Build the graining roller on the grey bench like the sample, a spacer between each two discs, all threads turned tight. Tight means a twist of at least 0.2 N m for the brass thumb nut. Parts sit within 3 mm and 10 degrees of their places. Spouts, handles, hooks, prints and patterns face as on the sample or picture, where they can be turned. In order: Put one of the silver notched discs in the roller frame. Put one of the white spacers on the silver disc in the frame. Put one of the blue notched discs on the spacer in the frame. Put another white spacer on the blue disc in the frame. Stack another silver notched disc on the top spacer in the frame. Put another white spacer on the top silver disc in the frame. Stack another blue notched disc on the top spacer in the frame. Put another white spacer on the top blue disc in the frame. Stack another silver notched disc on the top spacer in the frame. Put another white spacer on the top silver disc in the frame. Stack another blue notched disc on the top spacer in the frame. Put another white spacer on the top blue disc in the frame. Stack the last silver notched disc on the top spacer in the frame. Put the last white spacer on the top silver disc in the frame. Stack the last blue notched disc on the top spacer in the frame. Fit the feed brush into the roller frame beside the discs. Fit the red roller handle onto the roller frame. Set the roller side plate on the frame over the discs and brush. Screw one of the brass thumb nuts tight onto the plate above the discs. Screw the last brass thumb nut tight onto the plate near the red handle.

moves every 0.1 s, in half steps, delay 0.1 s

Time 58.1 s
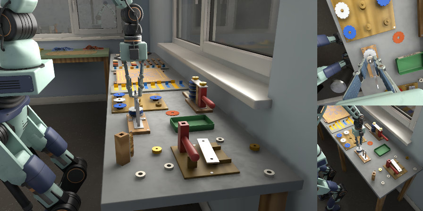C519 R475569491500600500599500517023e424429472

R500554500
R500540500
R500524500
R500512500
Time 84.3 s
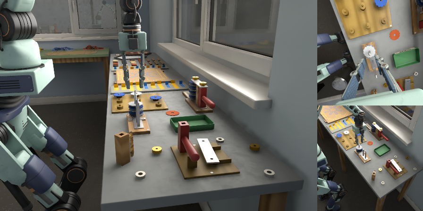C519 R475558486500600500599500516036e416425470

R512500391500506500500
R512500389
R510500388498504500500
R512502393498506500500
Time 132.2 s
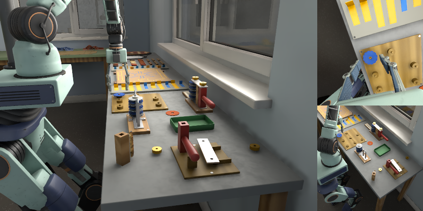C519 R448581560500600499599500516068e446444504

R502530500
R500524500502500498500
R500514500
R500506500
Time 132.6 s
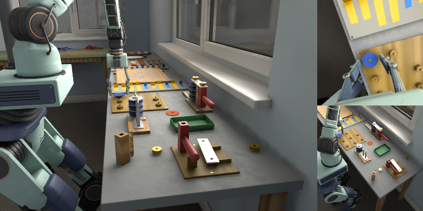C519 R448587560500600500599500516068e446447507

hold
R500500500500500500482
hold
hold
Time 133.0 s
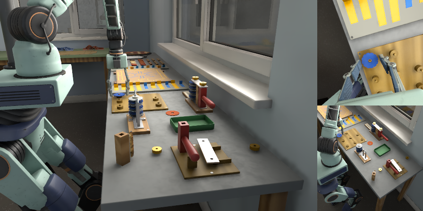C519 R448588560500600500599500516062e446447508

hold
hold
R500500500500500500493
R500500500500500500504
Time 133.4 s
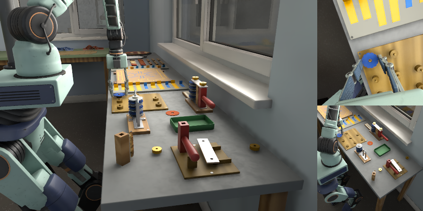C519 R448588560500600500599500516056e446447508

hold
hold
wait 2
R500476500
R500448496
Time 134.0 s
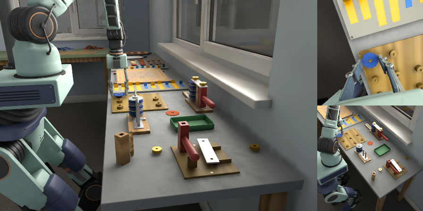C519 R448588560500600500599500516056e446447508

R506422481
R514414463
R522422442498500502500
R530436425
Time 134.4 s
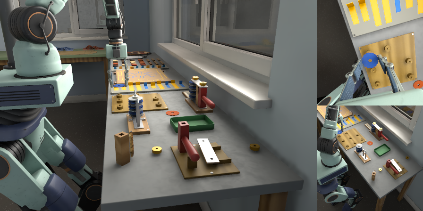C519 R450573556501600501599499516056e444437498

R534452413
R534464407
R539472402
R539480402
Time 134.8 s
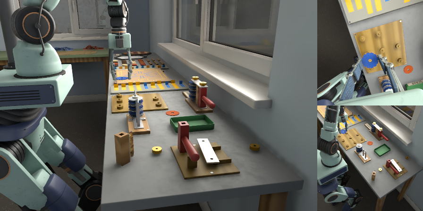C519 R456563541500600500599500516056e441427480

R539488402
R539490400
R537492399
R537496401
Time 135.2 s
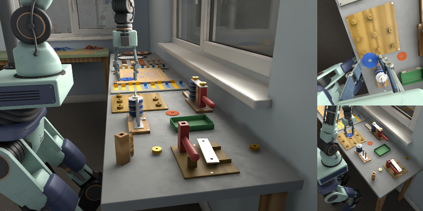C519 R465558517500600501599500516056e437421467

R537500403
R536504409
R525512434
R514518463
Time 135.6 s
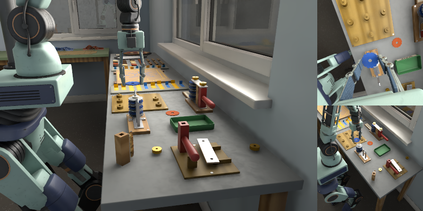C519 R473558496499600501599501516056e434419458

R506514487
R502506496498500500500
R500500500
hold
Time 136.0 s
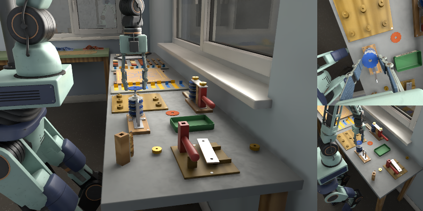C519 R475561491499600500599501516056e436420457

R500500500
R500510500
R500520500
R500524502
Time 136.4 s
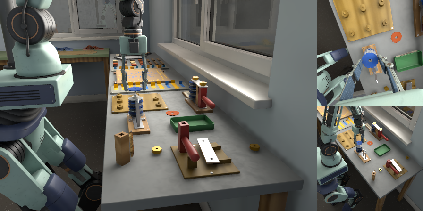C519 R475562491499600500599501516056e437420457

R500522502
R500522500
R500520498
R500514500
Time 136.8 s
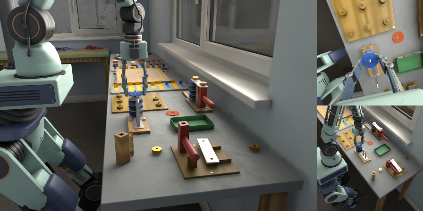C519 R475567491499600499599501516056e442422459

hold
R500502500
hold
hold
R500500500
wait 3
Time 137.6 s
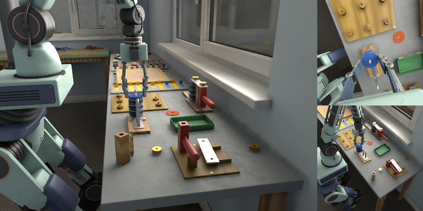C519 R475568491499600500599501516056e443423459

R500500500500500500510
R500500500500500500508
hold
hold
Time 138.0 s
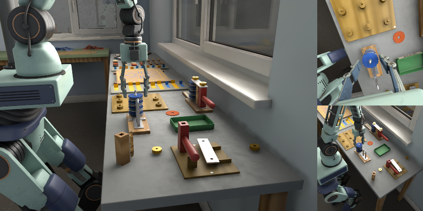C519 R475568491499600500599501516064e443423459

R500492500
R500468500
R500450486500504500472
R497452455500514500500
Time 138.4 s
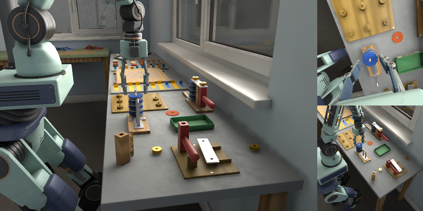C519 R475564491500600500599500516063e440422458

R496464425500522500500
R496480405500528500500
R498492395500532500500
R498498391498534500500
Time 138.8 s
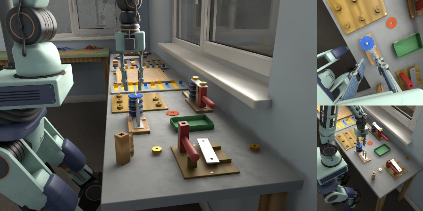C519 R474557474500600500600500498036e428417453

R498500391498534500500
R496500391498534500500
R496502391498534500500
R496504391498534502500
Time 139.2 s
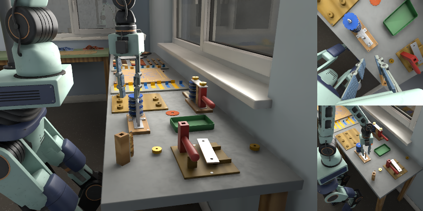C519 R474557451500600501596500473036e422416449

R496504391498532502500
R496506389498532500500
R496512393498534500500
R497518397498534500500
